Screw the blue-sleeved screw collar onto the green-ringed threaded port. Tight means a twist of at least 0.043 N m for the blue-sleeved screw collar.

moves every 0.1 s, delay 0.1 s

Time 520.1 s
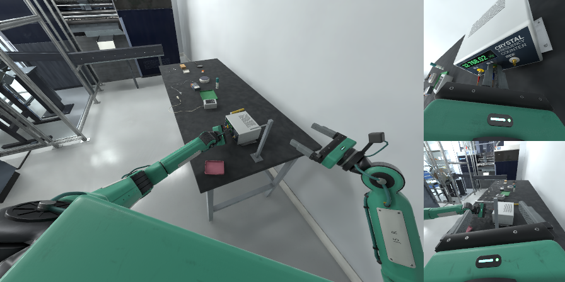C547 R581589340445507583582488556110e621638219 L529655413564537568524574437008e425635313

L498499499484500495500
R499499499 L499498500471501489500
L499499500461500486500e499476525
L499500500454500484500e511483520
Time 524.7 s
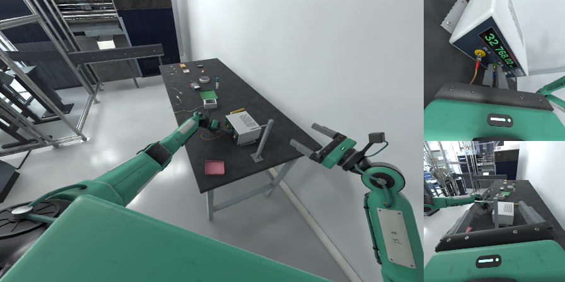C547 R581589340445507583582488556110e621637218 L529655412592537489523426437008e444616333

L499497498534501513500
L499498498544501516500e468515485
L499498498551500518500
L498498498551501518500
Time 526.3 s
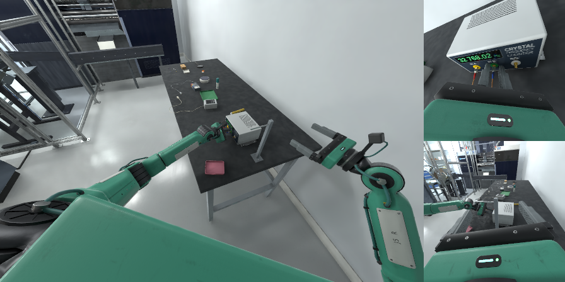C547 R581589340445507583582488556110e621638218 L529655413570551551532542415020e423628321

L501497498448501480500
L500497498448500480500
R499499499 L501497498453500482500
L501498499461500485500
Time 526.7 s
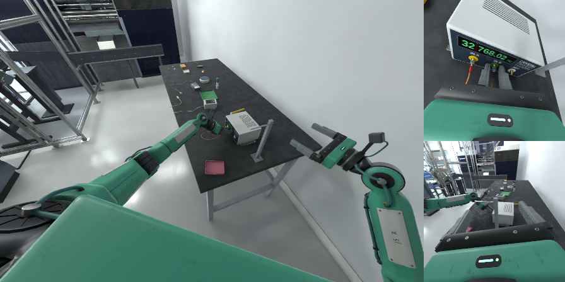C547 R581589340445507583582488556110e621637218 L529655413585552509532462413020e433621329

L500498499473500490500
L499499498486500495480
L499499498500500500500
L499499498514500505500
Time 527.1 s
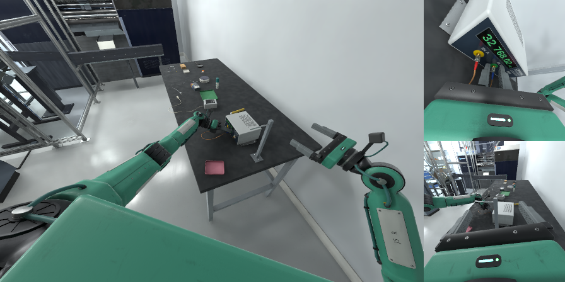C547 R581589340445507583582488556110e621637218 L529655412592537489523425437015e444616333

L499497498527500510500e478514489
L499498498538500514500
L499498498547501517500
L499498498551501519500
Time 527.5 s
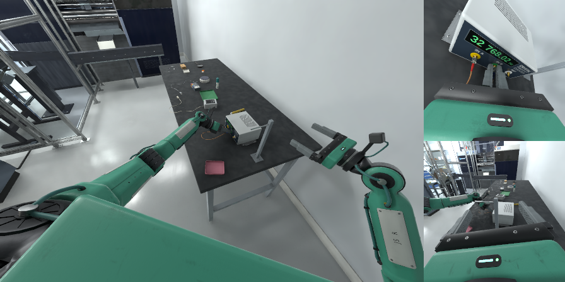C547 R581589340445507583582488556110e621637218 L530655413586551506532456416008e435621329

L499498498550501518500e475511485
L499498497547502517500
L499498497543502516500
L499498497540502514500
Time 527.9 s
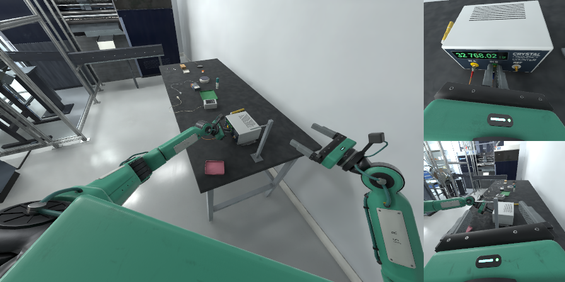C547 R581589340445507583582488556110e621638219 L529655413571553547533533412008e423626323

L499498496531502511500
L499498496520501508512
L499498497506501503500
L499498497493501497500
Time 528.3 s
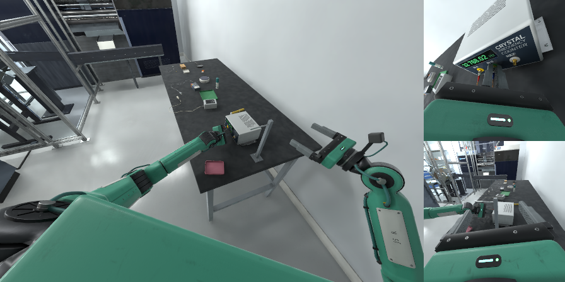C547 R581589340445507583582488556110e621638218 L529655413563538568524574437009e425635313

L499498500479501492500
L500500500466501488500e494474527
L498499501458500485500e503478524
L499499499453500483500
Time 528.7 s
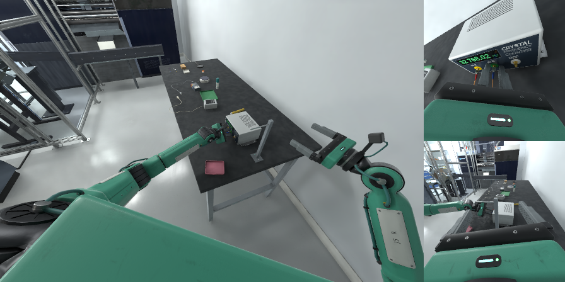C547 R581589340445507583582488556110e621638218 L529655413568548555530551419020e422629320

L500497499449500481500
L501497499447500480500e534488517
L501497498450501480500
L501498498456501483500
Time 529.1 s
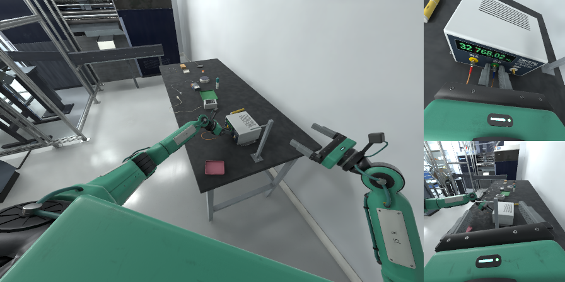C547 R581589340445507583582488556110e621638218 L529655413582555515534474409020e431622328

L500498499466500487500
L500498498477500492480
L499499498491500497500
L499498499505500502500
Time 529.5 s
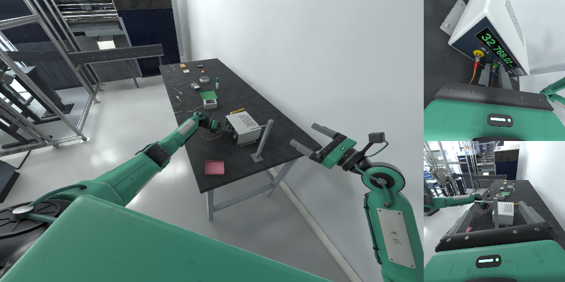C547 R581589340445507583582488556110e621637218 L529655412592539491524429434020e444616333

L499498497520500507500
L499498497532500512500
L499498498542500516500
L499498498550501518500e466513485
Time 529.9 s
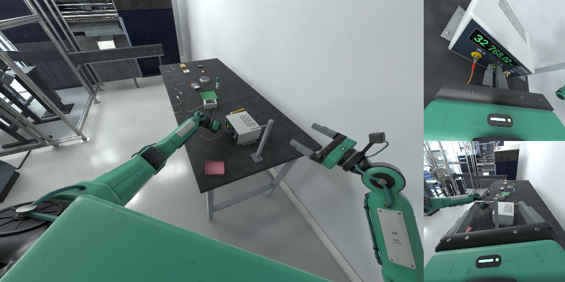C547 R581589340445507583582488556110e621637218 L530655413588548501530447421008e437619330

L498499498551501518500
L498499498548501517500
L498499497545502517500
L499498497543502516500
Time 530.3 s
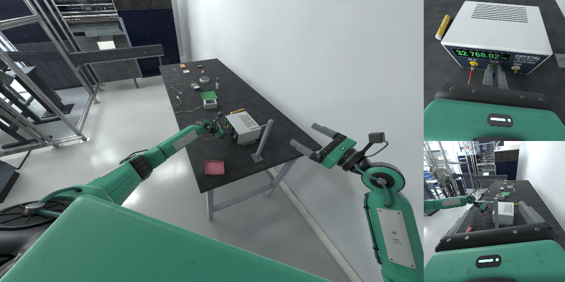C547 R581589340445507583582488556110e621638219 L529655413573555541535522409008e423624325

L499498496538502514500
L499498496527502510500
L499498497517501506512e507514485
L499499497508501503500
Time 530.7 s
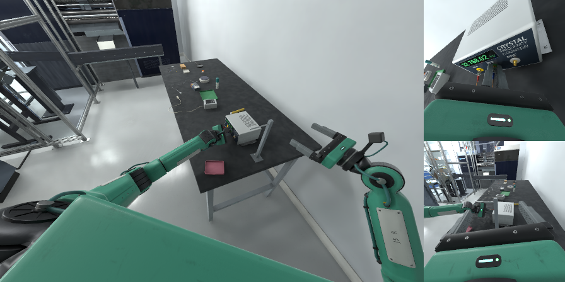C547 R581589340445507583582488556110e621637219 L529655413564539566524572435008e423633315

hold
hold
L499499499
hold
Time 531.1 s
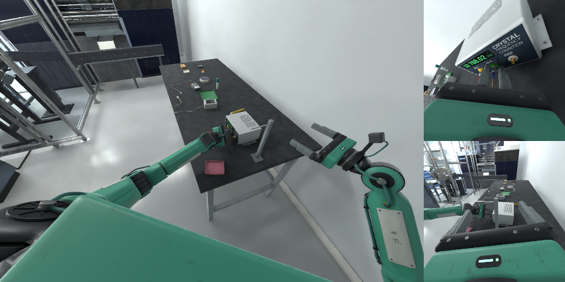C547 R581589340445507583582488556110e621638219 L529655413563536569522577440020e424635313

hold
L500499500494500498500
L499499500486500495500
L499499500475500491500e494479521
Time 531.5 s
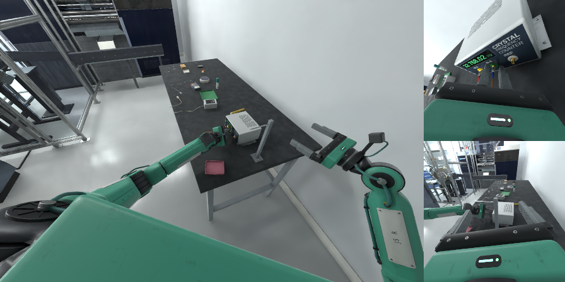C547 R581589340445507583582488556110e621638219 L529655413564538567523574437020e424634314

L498499500465500487500e497477524
L499498500457500484500e508483520
L499498500452500483500
L501498499449500481500
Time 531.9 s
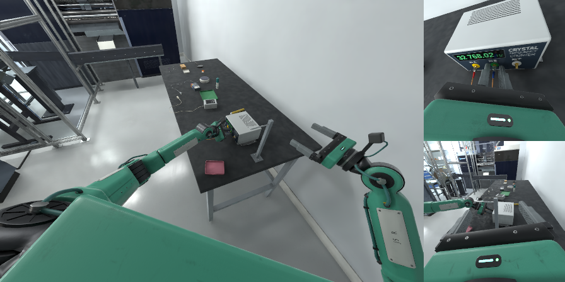C547 R581589340445507583582488556110e621638219 L529655413570551550532540414020e423627322

L501498499448500480500
L501498498451501481500
L500497498457501483500
L500497498468500488500
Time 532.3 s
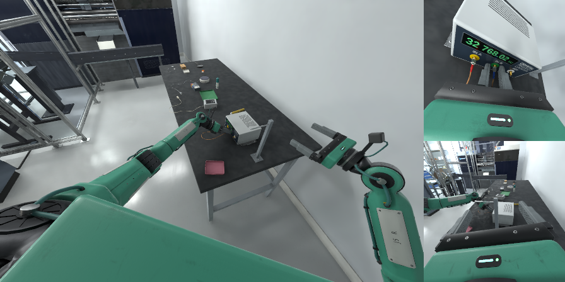C547 R581589340445507583582488556110e621637218 L529655413587549503530452417020e435620330

L500498499480500493480
L499499499493500498500
L499500498503500502500
L499498498513500505500
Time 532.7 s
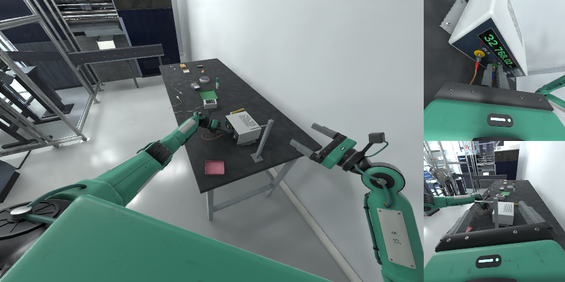C547 R581589340445507583582488556110e621637218 L529655413592537488522425438011e445615334

L499498498521500508500
L499498497527500509500
L499498498529500510500
L499498498529501510500
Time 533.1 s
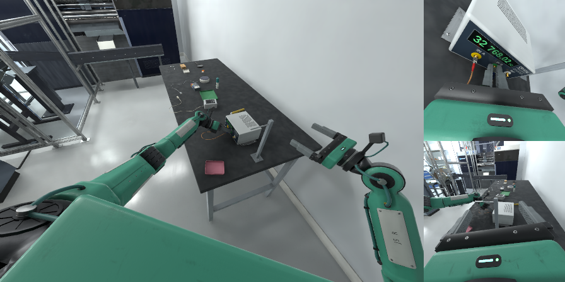C547 R581589340445507583582488556110e621637218 L530655413588548501530448420008e436619330

L499498498529501510500
L499498497527501510500
L499498497525501509500
L499498497523501508500
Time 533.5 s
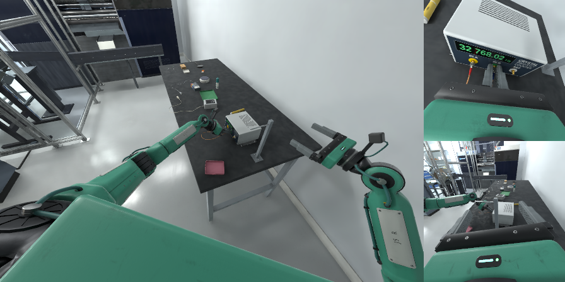C547 R581589340445507583582488556110e621637218 L529655413580556524535490407008e427622327

L499498497521501507500
L499499498514501505500
hold
hold
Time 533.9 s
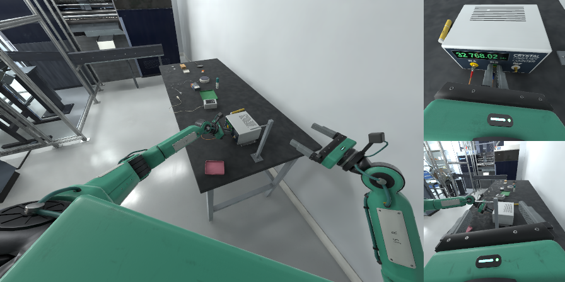C547 R581589340445507583582488556110e621638218 L529655413574555539534520408008e423623325

L499499498500500500516
hold
hold
L499498499
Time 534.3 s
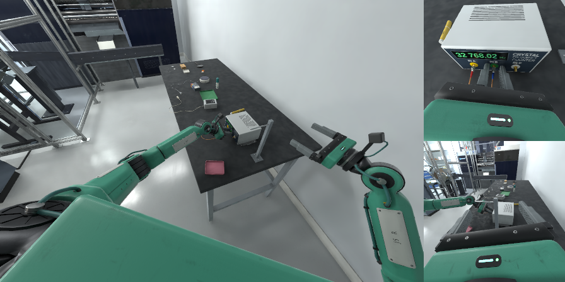C547 R581589340445507583582488556110e621638218 L529655413574555540534521408024e422623325

hold
L499498499
L499498499500500500505
L497494497499500500500
L495489495498500499512
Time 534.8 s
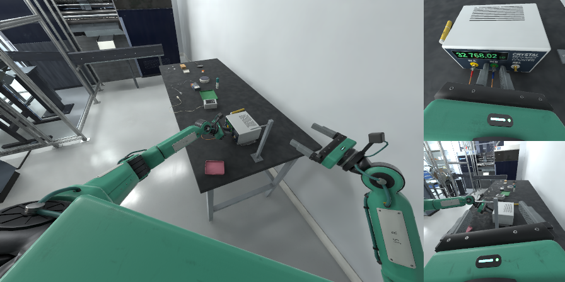C547 R581589340445507583582488556110e621638218 L529655413574555539534521408029e422623325

L490481493497500498500
L484475490495500498515
L477469489493500497500e479493498
L473468488492501497513e476492498
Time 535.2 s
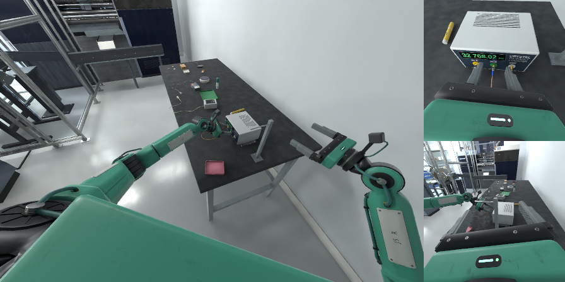C547 R581589340445507583582488556110e621638218 L525647410575555537534516407056e416622325

L472470489493501497500e476491498
L473473491493500498505
L479479493494500498500
L486486495
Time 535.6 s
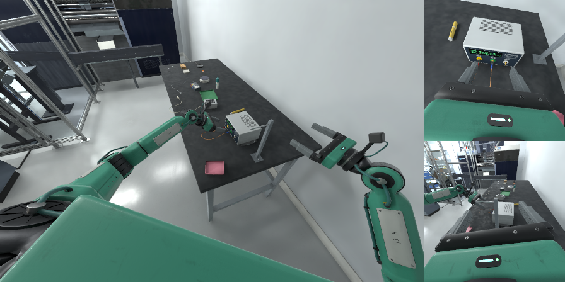C547 R581589340445507583582488556110e621638218 L514635406577556531535504406075e406618324

L492493497498500499500
hold
hold
hold
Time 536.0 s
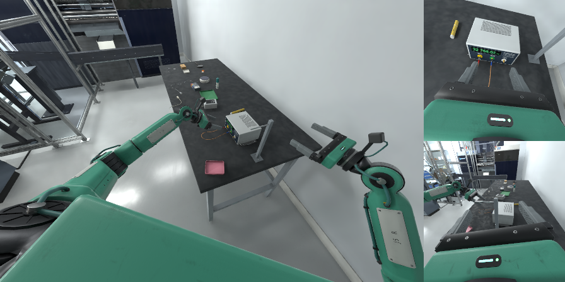C547 R581589340445507583582488556110e621638218 L510631405578556529535500406075e402616323

hold
hold
hold
hold
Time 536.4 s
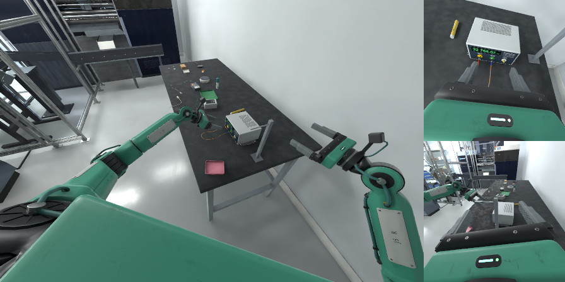C547 R581589340445507583582488556110e621638218 L510631405578556529535500406075e402616323

hold
hold
hold
hold
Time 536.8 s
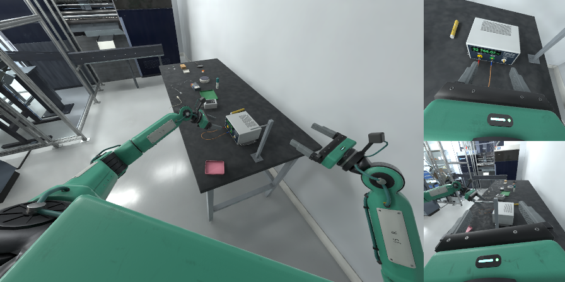C547 R581589340445507583582488556110e621638218 L510631405578556529535500406075e402616323

done
